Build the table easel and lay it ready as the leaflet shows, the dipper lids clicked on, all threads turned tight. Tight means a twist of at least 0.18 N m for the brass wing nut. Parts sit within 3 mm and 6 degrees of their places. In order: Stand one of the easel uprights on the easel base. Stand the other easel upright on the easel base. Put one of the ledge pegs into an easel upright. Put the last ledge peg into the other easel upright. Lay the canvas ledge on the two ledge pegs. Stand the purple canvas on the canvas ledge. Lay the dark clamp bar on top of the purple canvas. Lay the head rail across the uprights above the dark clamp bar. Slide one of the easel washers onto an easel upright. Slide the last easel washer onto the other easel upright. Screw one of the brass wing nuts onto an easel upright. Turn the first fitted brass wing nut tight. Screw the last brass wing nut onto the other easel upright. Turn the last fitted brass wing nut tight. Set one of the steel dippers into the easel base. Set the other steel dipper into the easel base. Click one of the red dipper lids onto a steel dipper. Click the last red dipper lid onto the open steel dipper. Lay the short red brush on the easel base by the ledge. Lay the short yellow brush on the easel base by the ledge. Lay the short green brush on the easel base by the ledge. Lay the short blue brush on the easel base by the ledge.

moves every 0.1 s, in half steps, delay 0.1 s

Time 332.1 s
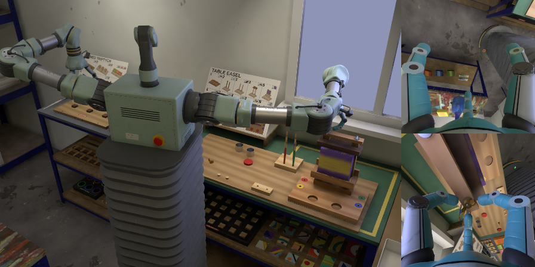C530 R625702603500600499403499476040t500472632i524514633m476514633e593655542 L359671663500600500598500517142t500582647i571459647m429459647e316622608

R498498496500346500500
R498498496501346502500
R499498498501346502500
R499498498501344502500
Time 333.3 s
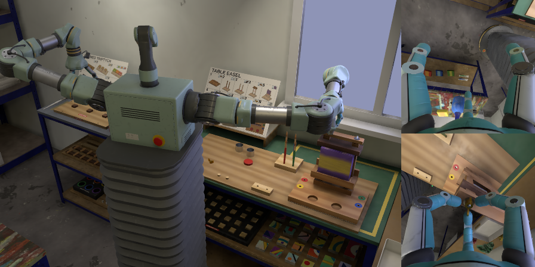C530 R625703603500600500588500453027t500478632i518510633m481510633e593654541 L359671663500600500598500517142t500582647i571459647m429459647e316622608

Rt500503500i495498500m500500499
Rt500503500i496498500m499501499
Rt500504500i495497500
Rt500504500i496497500
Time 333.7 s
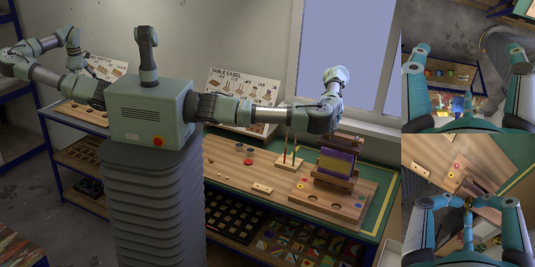C530 R625703603500600500590500456021t500482632i513508633m481511632e593654541 L359671663500600500598500517142t500582647i571459647m429459647e316622608

Rt500504500i495497500
Rt500504500i499500500
Rt500500499i498498498m503498499
R496496497500524500500t500503497i494496494m507496496
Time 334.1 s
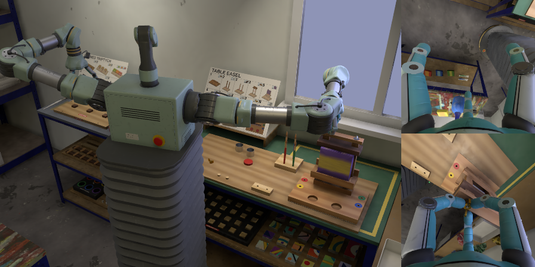C530 R625703603500600500590500456017t500485633i511507633m481511632e593654541 L359671663500600500598500517142t500582647i571459647m429459647e316622608

R496498497500566500500t500506495i490493491m511493493
R496496497500608500500m509494494
R496496497500630500500i492495495m504495498
R495496496500640500500t500507496i492493495m500497501
